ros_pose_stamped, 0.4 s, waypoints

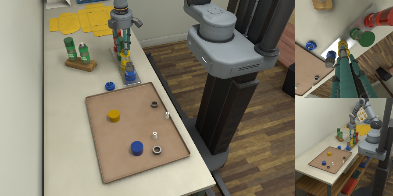R 401 -245 124, 0 -1 -100, 1 -100 1, 39. Base. Camera 588 718 766, -21 -67 -71, -95 31 0
pose: {position: {x: 0.4009, y: -0.2447, z: 0.1235}, orientation: {x: 1.000, y: 0.003, z: -0.001, w: 0.003}}
gripper: {position: 0.0387}
base: {forward: 0.0000, left: 0.0000, turn_left: 0.000}

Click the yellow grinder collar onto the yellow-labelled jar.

pose: {position: {x: 0.4009, y: -0.2447, z: 0.1175}, orientation: {x: 1.000, y: -0.001, z: 0.002, w: 0.003}}
gripper: {position: 0.0298}
base: {forward: 0.0000, left: -0.0005, turn_left: 0.000}
